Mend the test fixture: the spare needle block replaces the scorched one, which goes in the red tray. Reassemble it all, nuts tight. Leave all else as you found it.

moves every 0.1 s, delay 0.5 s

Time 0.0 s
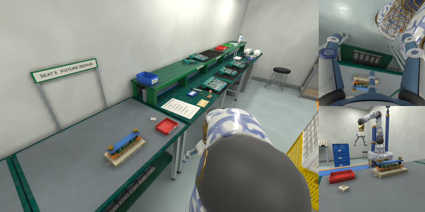C533 R543640337500600499418499443142t500418647i571541647m429541647e518543268

hold
B501497502
B505489506
B511477512
B516466519
B520457524
B523450528
B526445530
B527443532
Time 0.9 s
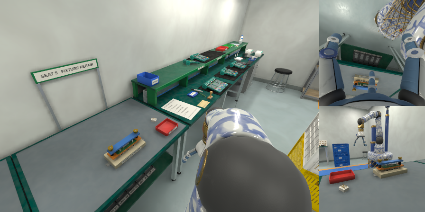C533 R543640337500600500418500443142t500418647i571541647m429541647e518543267

B527442532
B526444531
B525448528
B521455525
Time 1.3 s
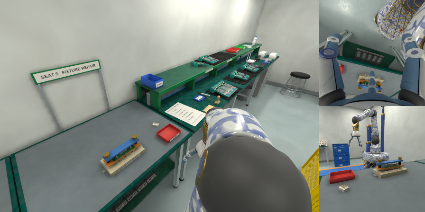C533 R543640337500600499418499443142t500418647i571541647m429541647e517543265

B517464520
B512474515
B507485509
hold
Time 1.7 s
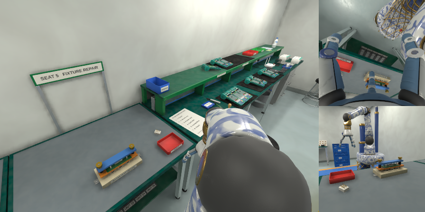C533 R543640337500600499418499443142t500418647i571541647m429541647e517543265

hold
hold
hold
R489499505500513500500t500502500i499499500m501499500
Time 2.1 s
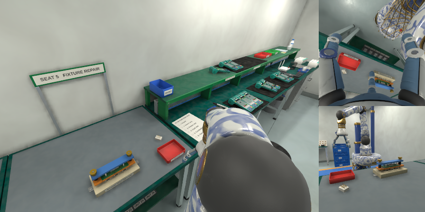C533 R543640337500600499418499443142t500418647i571541647m429541647e518543267

R476498510500529500500t500507500i494497500m506497500
R464498514500542500500t500512500i490494500m510494500
R457498517500551501500t500511500i490495500m510495500
R453498519501556501500t500509500i491495500m509495500
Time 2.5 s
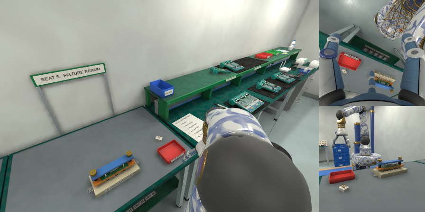C533 R543640337500600499418499443142t500418647i571541647m429541647e518543268

R452498519501558501500t500506500i491495500m509495500
R451497519500559501500t500505500i491494500m509494500
R451497520500559501500t500505500i491494500m509495500
R451497520501559501500t500506500i491494500m509495500
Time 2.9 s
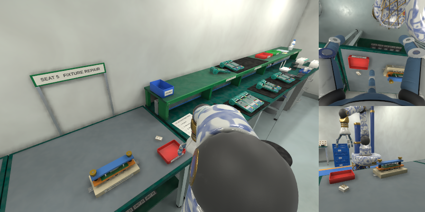C533 R531639342500600499401500487129t500427647i563536647m437536647e517543269

R451497519501559502500t500507500i491495500m509495500
R451497519501559502500t500508500i490495500m510494500
R450498520500559501500t500508500i490495500m510494500
R451499520500559501500t500508500i490494500m510494500
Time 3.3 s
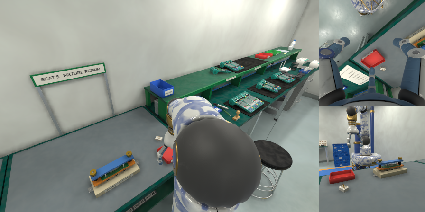C533 R511638350501600499426501567107t500436647i552530647m448530647e512543275

R451500520501559501500t500508500i490494500m510494500
R451503519501559501500t500509500i489494500m511494500
R453508519501558501500t500511500i495497500m505497500
R461518516501556501500t500512499i495497499m505497499
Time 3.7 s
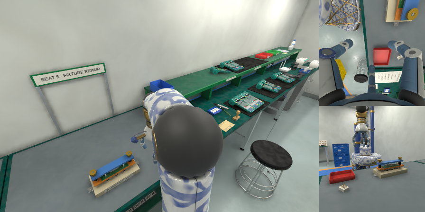C533 R490637359501600500505500600085t500444647i542524647m458524647e506543284

R471527512501552501500t500513500i497498500m503498500
R484530507501544501500t500504499i492496498m508496498
R495527503501534501500t500517494i476486489m524486489e483508506
R500516500501519501500t500503500i500499500m501500500
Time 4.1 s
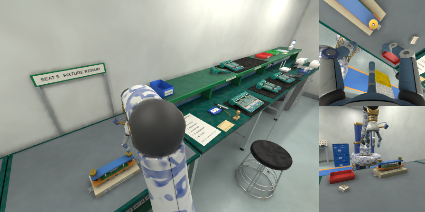C533 R469638368501600499580500560060t500455647i530517647m470517647e496547294

R501506500t500511497i491494496m509495496
R501500501500501500500t500495503i512507505m487507505
Rm491505503
R500500500
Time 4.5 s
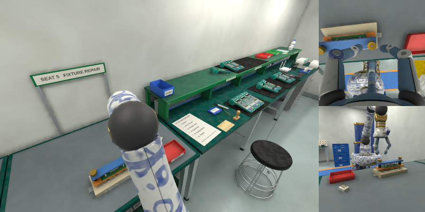C533 R459649372501600499600499493044t500467646i524514646m476514646e485552302

R501501500t500501501i502501501m498501501
R501508499t500505499i493496498m507496498
R500515499t500502500i499499500m502499500
R500519499t500507498i491495497m509495497
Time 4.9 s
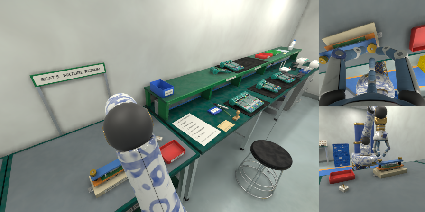C533 R459652372500600500598500482030t500474645i519511644m481511644e482553303

R500517500t500499500i503502501m498501501
R500510500t500499501
hold
hold
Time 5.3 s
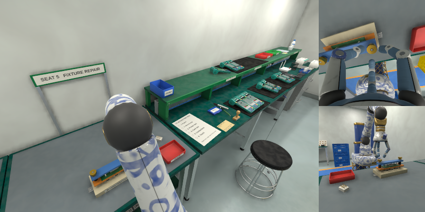C533 R459654372500600500598500482035t500474646i521512646m478513646e482554303

hold
R500500500500499501500t500506499i496498500m504498500
hold
R501500500500497500500t500506500
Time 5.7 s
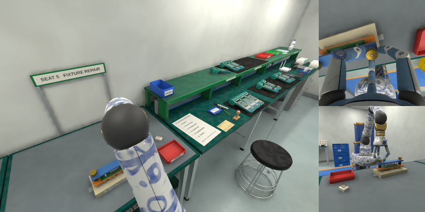C533 R459660372501600500598499482035t500474646i522513646m478512646e480555305

R500499499500492500500t500504500i496498500m504498500
R500499500501473500500t500499500i496498500m504498500
R501500500501452500500i496498500
R501500500500442499500t500506498i494496497m506497497
R500499500500441499500t500513495i488492493m513493493
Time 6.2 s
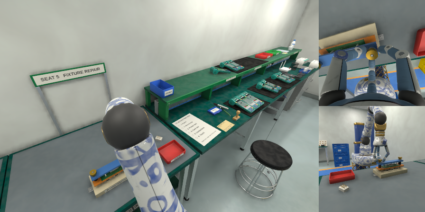C533 R459660372500600500598500483031t500477646i521512646m480512646e480555305

R499499500500440500500t500518492i483487489m517490489
R500499500500440500500t500516493
R500499500500440500500i485486490
R499499500500440500500m515490491
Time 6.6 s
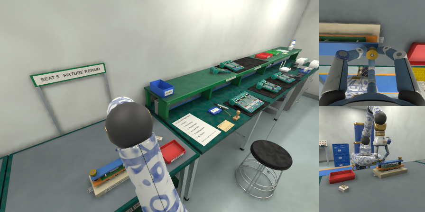C533 R459660372500600500598500522027t500478647i518512647m482510647e483555306

R500499500500440500500
R500499499501444500500
R500499499501465500500
R500499499500487500500
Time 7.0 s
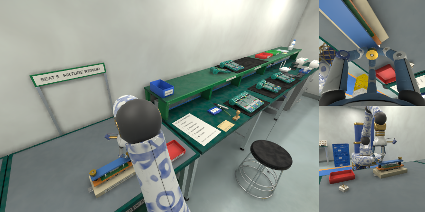C533 R459660372500600500544500590022t500480646i515513646m485510645e487554308

hold
hold
R497499506t500511495i489490493m512492493
R496499513t500504498i496496498m504497498
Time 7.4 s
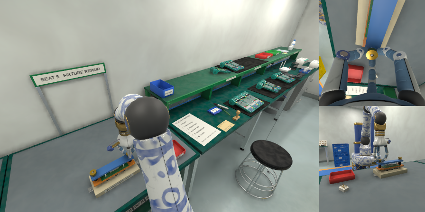C533 R459660372500600500460500592022t500481646i516513646m485510646e491554310

R498499520t500501499i500502500m499501500
R501500526501501500500t500504498i502504501m497504501
R496502528t500508497i504504501m494504502
R487502523t500508497i504503501m496503501
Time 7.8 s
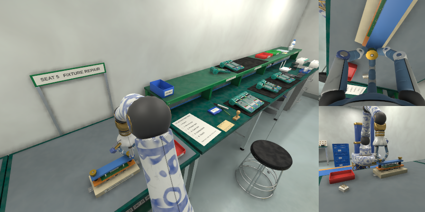C533 R459660372499600500449500586022t500481646i515513646m484510646e492554310

R481500512t500500499i506503501m493504501
R479499502t500490500i511505501m489506501
R481500491t500488501i512504501m488506501
R488500483
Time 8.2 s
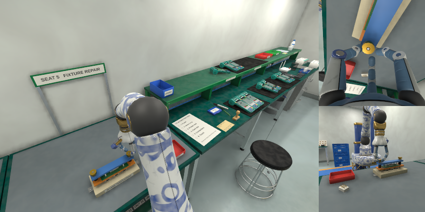C533 R459659379500600499449501586028t500469649i515512645m486509645e490557315

R499499480
R509500480t500495501i503500500m497501500
R518500488t500493501
R522500497t500492501
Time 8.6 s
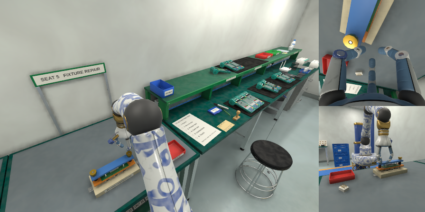C533 R453660384500600500450500586036t500473646i521515646m478513646e487561319

R518500503
hold
Rt500502499
Rt500504499
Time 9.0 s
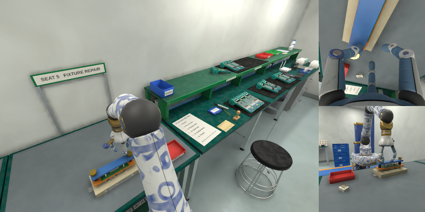C533 R451660377500600500450500587051t500469646i530518647m470517647e487558315

R501500502t500505499
R506499508t500506499
R509499516
R502500521t500507499
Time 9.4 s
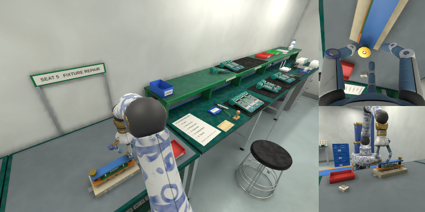C533 R456660376500600500450500587059t500459647i531518647m469518647e489556313

R492500521t500508499
R482500513t500509499
R476500503t500508499
R479500490
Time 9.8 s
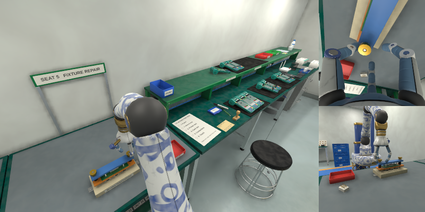C533 R458660378500600500450500587059t500459647i531518647m469518647e490557314

R486500482
R498499479t500496501
R509500481t500494501
R517500489
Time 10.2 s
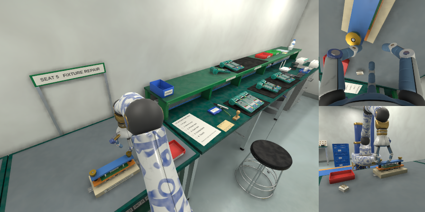C533 R454660385500600500449500586054t500467646i531518647m469518647e488561319

R523500498t500492502
R524500511t500493501
R518500520
R503500522t500503499
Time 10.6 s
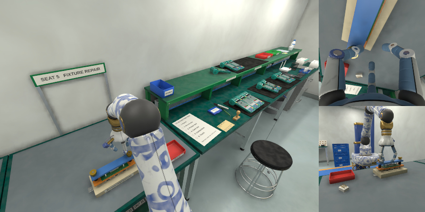C533 R450660378500600501450499587051t500471645i531518647m469518647e486559316

R492500521t500505499
R483500513t500507499
R477500503t500508499
R476500490t500506499
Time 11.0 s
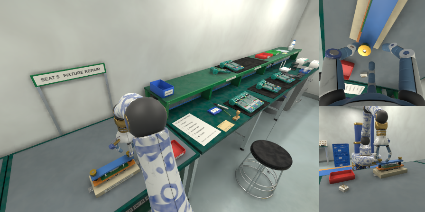C533 R458659378500600500450500587060t500458648i531518647m469518647e489557314

R484500481
R498500478
R509500480t500496501
R518500489t500494502
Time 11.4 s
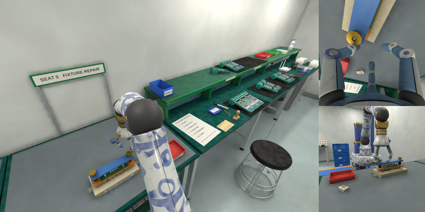C533 R455660385500600500449500586056t500463646i531518647m469518647e488561319

R523500498t500493502
R523500511t500493502
R517500520
R503500522t500503500
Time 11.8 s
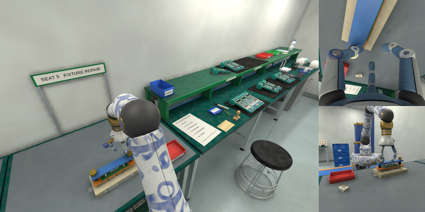C533 R450659378500600500450500586052t500470645i531518647m469518647e486559316

R492500521t500506499
R482499513t500507499
R476499503t500508498
R477500490t500506499
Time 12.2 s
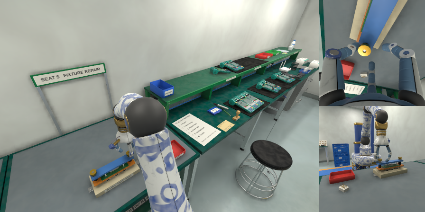C533 R458659378500600500450500587060t500458648i531518647m469518647e489557314

R485500481
R498500479t500498501
R509500480t500495501
R517500489t500495501
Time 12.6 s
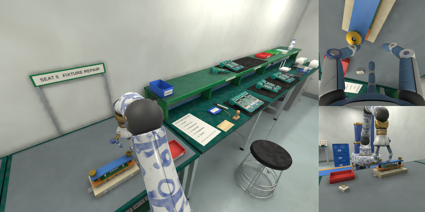C533 R454659385500600500449500586056t500464647i531518647m469518647e487561319

R522500499t500493501
R523500511t500494501
R518500520
R504499523t500503499
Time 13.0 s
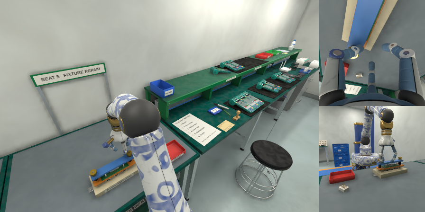C533 R450659378500600500450500586052t500470646i531518647m469518647e486559316

R492499521t500505499
R482500513t500506499
R476500503t500507499
R476500490t500506499
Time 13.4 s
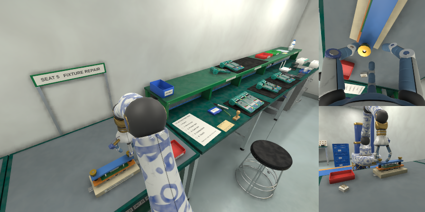C533 R458659378500600500450500587060t500459647i531518647m469518647e489557314

R484500481
R498500478t500497501
R509500479t500495501
R518499485t500495501
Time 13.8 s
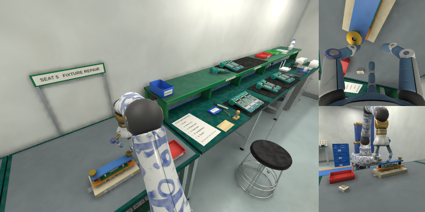C533 R455659385500600500449500586056t500464646i531518647m469518647e487561318

R523499490t500494501
R521499492t500495501
R514499492
R507499495t500500501
